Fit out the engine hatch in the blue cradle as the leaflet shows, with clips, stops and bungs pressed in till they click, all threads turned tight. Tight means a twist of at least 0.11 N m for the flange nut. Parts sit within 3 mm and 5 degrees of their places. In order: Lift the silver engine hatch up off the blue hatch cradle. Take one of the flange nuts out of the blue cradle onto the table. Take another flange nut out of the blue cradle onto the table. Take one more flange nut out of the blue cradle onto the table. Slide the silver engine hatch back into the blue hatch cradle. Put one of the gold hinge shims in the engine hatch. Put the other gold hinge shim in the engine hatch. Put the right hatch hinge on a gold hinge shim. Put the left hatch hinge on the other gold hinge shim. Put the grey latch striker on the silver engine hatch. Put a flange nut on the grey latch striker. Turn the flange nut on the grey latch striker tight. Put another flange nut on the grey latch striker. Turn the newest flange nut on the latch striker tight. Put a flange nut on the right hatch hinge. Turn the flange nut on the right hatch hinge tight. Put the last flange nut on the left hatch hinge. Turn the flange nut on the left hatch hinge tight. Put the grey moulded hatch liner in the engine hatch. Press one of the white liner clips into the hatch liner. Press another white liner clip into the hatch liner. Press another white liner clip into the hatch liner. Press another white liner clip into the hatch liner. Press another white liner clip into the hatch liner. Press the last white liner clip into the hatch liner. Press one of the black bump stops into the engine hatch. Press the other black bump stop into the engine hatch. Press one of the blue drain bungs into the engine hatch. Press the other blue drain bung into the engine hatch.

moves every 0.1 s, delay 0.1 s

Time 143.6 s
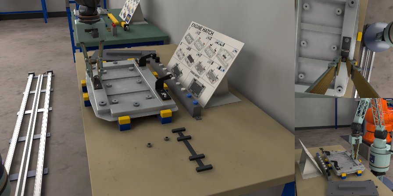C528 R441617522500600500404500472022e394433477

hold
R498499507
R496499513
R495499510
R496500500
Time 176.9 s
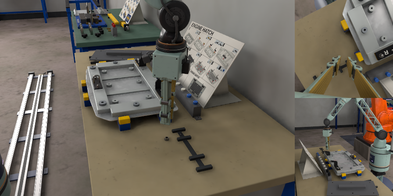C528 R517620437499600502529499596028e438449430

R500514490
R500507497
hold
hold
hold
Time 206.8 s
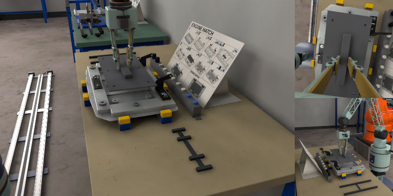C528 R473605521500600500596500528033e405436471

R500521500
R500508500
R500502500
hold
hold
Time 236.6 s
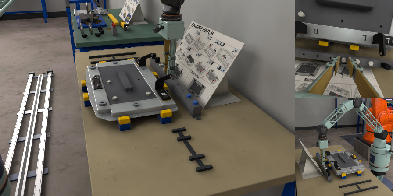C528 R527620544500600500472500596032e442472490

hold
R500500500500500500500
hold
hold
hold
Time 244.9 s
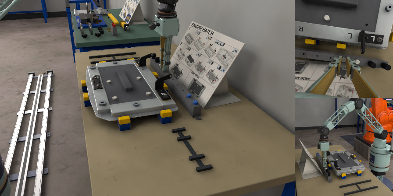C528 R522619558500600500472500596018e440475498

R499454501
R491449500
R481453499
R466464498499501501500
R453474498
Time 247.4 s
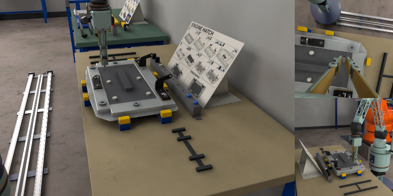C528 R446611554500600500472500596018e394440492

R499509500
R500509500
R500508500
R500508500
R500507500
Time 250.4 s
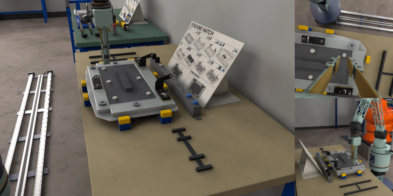C528 R452605556500600501472499596032e396440490

R563484516
R565486516
R566488516
R565490516
R566493517
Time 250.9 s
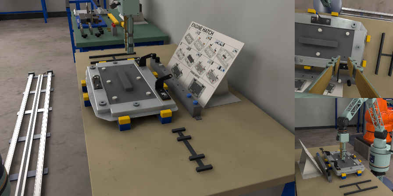C528 R484596564499600499473500596032e414452495

R566499517
R561509515501499498500
R553520513
R538533509
R524542506
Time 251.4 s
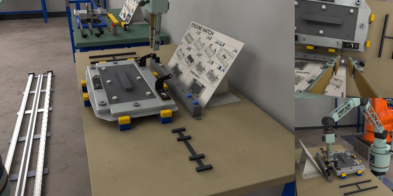C528 R514599572498600499472500596032e433472503

R512544503
R505541501
R501530500
R499519500
R499509500
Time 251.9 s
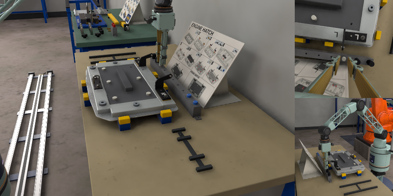C528 R518618573499600500472500596032e438480506

hold
hold
hold
R500501500500500500476
hold
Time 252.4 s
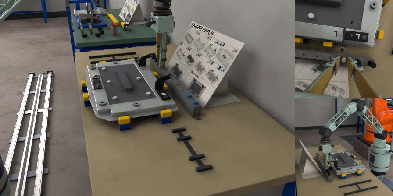C528 R518620573500600500472500596032e438479506

hold
hold
hold
hold
hold
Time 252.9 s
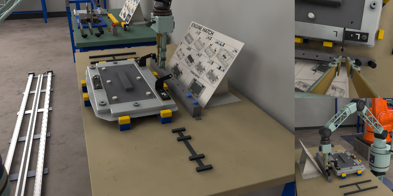C528 R518620573500600500472500596018e438479506

hold
R500491500
R500481500
R500462500
R499448500
R491439499
R481443496
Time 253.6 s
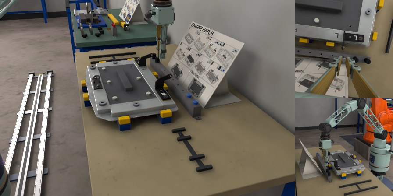C528 R518603572501600501472499596018e432470502

R465457493
R451470490
R442488488
R440503487499499502500
R448523489
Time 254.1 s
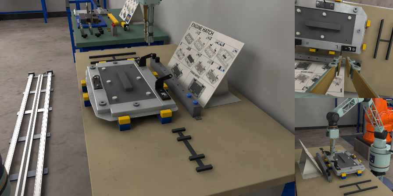C528 R499586569502600501472499596018e417454496

R460537491
R476547494
R488547497
R497537499500501501500
R499523500
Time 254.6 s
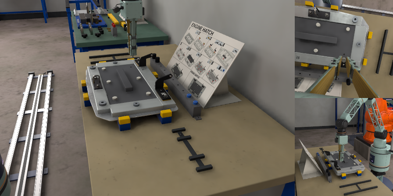C528 R481606565500600500471500596018e413454498

R500509500
R500503500
hold
hold
R496501498
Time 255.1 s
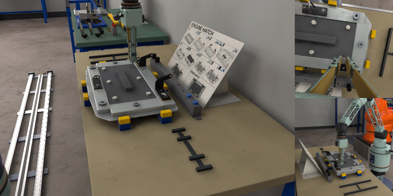C528 R481611565500600500472500596018e414454499

R492503497
R493505497
R497508499
R500509500
R501509501
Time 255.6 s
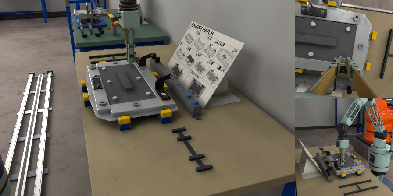C528 R479613564500600500472500596018e413455499

R500507500
R500508500
R500508500
R500508500
R500508500
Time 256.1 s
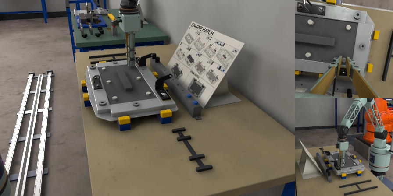C528 R479617564500600500472500596018e415456500

R500508500
R500508500
hold
hold
R500503500
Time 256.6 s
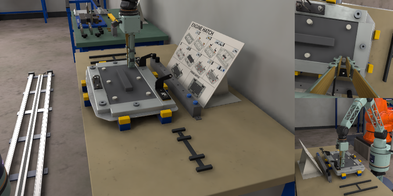C528 R479618564500600500472500596018e415456501

R500498500
R500497500
hold
hold
R500497500500500500511
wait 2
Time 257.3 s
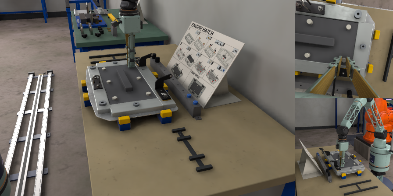C528 R479618564500600500472500596018e415456501

hold
hold
hold
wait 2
R500492500
R500482500500500500507
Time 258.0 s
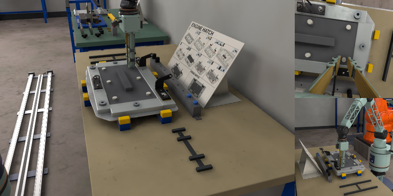C528 R479617564500600500472500596029e414456500

R501467501
R504458503
R512459507
R521470513
R534488522
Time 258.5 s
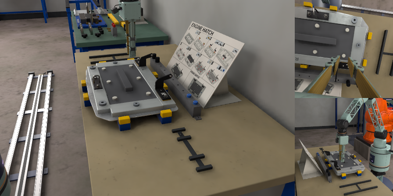C528 R482599566501600501472500596036e411451496

R544502529
R552517534
R553524534
R548528531
R539530526
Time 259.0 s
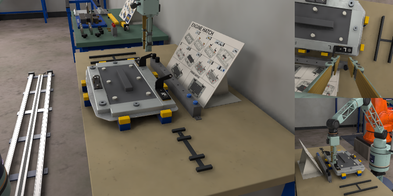C528 R503601580499600499472501596036e425468507

R525531517
R513533508
R504526502
R501519500
R500509500
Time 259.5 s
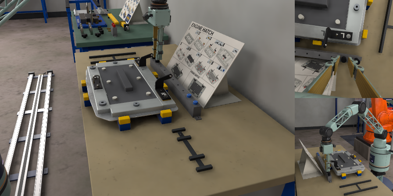C528 R514617587499600499472501596036e436485515

R500502500
hold
hold
R500501500500499500476
hold
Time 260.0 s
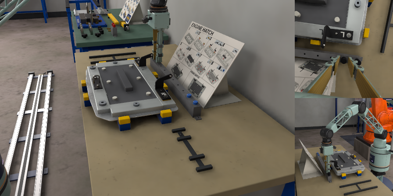C528 R514618587500600500472500596036e435484514

R500501500500500500500
hold
hold
hold
hold
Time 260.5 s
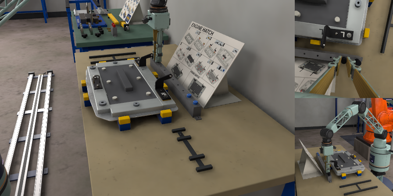C528 R514619587500600500472500596021e435484514

hold
R500492500
R500483500
R500469500
R497461499
R484458494
R468463489500501500500
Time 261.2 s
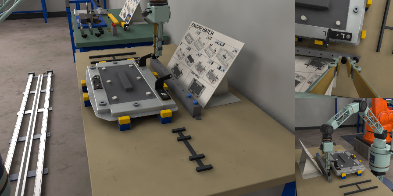C528 R513605587501600501472500596021e431476511

R454476484
R445485481499501501500
R441496480498501502500
R439502479
R438507478498501502500
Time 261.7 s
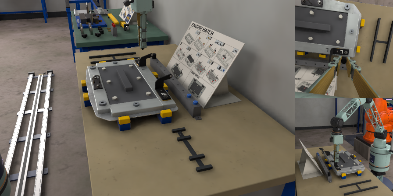C528 R487597578502600501474499596021e411454501

R438509478
R438511478
R439511478499500503500
R439511478
R441509479499499503500
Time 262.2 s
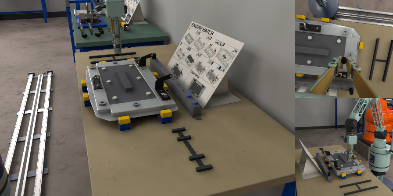C528 R459601567502600501474500597021e397444496

R449509482
R458510485499498502500
R473511491
R486511496499499502500
R496507499
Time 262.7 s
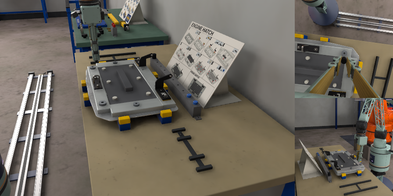C528 R435606559502600501472500596021e385437492

hold
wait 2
R500500500
hold
R499500500
R494502498
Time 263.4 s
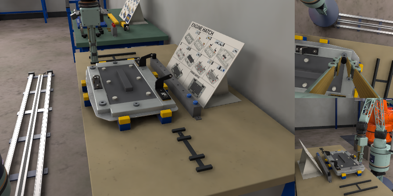C528 R434608558500600500472500596021e386438493

R489503497
R491506498
R497508499
R500509500
R500508500
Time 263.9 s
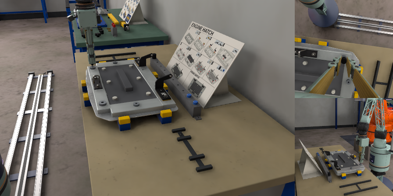C528 R430610558501600500472500596021e385437493

R500508500
R500508500
R500507500
R500508500
hold
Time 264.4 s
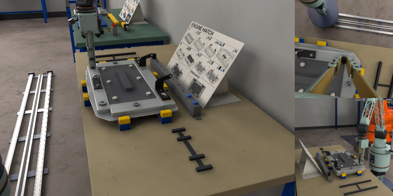C528 R431614558500600500472500596022e387439495

hold
R500503500
R500498500
R500497500
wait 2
R500497500500500500511
hold
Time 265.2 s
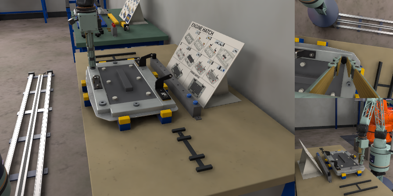C528 R431614558500600500472500596022e387439495

hold
hold
hold
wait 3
R500493500
R501483501500500500503
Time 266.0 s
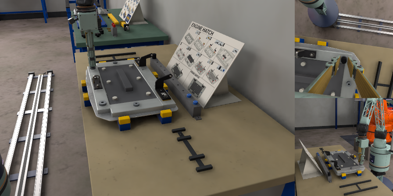C528 R431613558500600500472500596033e386438494

R505469503
R511461506
R524463513
R537473520
R550489528499501501500
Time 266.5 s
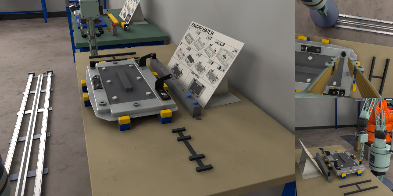C528 R435597560501600501472500596036e383435489

R556499531
R560508533
R560513533
R559515533
R559517533
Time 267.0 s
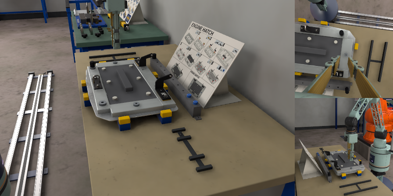C528 R463596576498600499473501596036e401448500

R559517532502499497500
R560518532
R559517532
R557517532502499498500
R550517527
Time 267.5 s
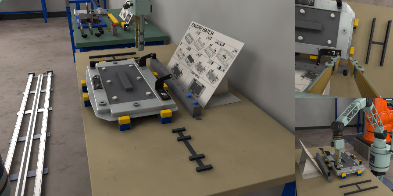C528 R493604592498600499472501596036e421471514

R540519522
R524523513
R511527506
R503525501
R501518500
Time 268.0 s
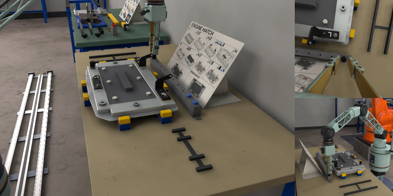C528 R510615601498600499471500596036e433491523

R500509500
hold
R500500501500501499500
hold
hold
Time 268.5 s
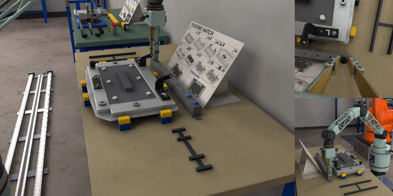C528 R510618601500600500472500596036e433491523

R500500499500500500475
hold
hold
hold
hold
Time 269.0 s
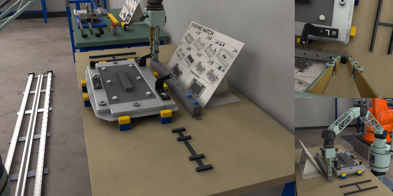C528 R510619601500600500472500596025e433491523

hold
hold
hold
R500492500
R500482500
R500464500
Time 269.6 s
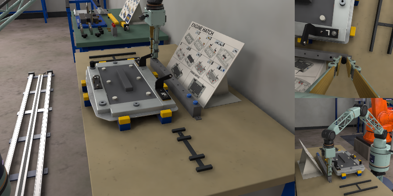C528 R510615601500600500472500596021e432489522

R499452497
R494448486
R490454473500499501500
R484466456500498501500
R480478444499497501500
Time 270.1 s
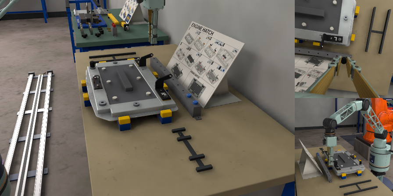C528 R507594594501600501471499596021e427477515

R476490438499497501500
R476498437498497501500
R476504436
R476506436497498502500
R477507436498498502500
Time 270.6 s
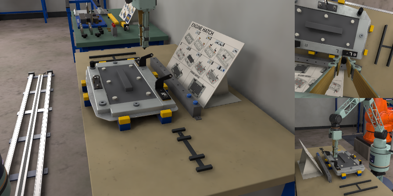C528 R494592559502600502466499594021e414450490

R476508436498498502500
R476508436
R476508436497499502500
R477507436
R477507437497499501500
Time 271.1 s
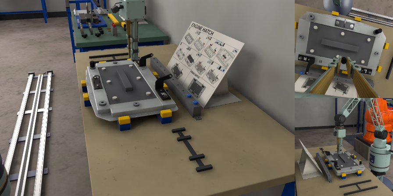C528 R482596526501600502464498593021e406437472

R476508436
R476508437498500501500
R477508436498501501500
R477507436498502502500
R477507436497503501500
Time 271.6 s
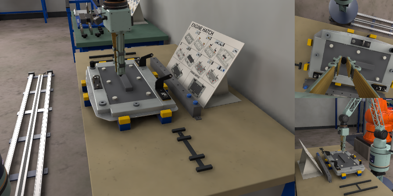C528 R471600496501600502464498593021e399430458

R477508438497504501500
R480511447497504501500
R484514457497504501500
R491516474497503501500
R496514487497502501500
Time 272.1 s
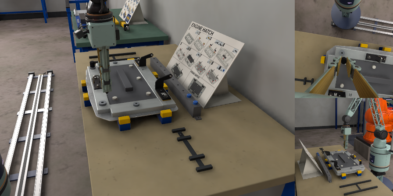C528 R460606468501600502471498596021e395425444

R500509497
hold
hold
R500500500
hold
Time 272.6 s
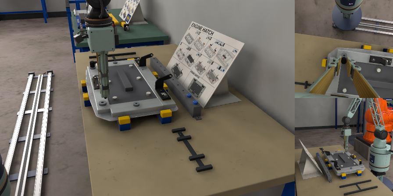C528 R460608467500600500472500596021e397427445

R497501499
R491502497
R490505496
R494507498
R499509500
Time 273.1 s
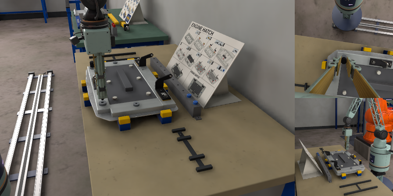C528 R457610466501600500472500596022e396426445

R500509500
R500508500
R500507500
R500507500
R500508500
